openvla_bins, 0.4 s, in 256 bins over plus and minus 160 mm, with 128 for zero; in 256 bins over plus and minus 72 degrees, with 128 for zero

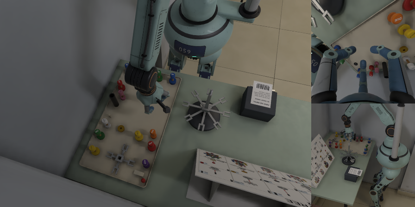R -6 -10 864, 14 28 95, -97 23 7, 40, tips 0 -28 146, 25 14 146, -24 14 147. Base. Camera 1677, -7 -45 -89

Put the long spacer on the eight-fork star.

56 111 145 119 126 131 73 128 128 128 128 128 128 128 128 128 128 128 128
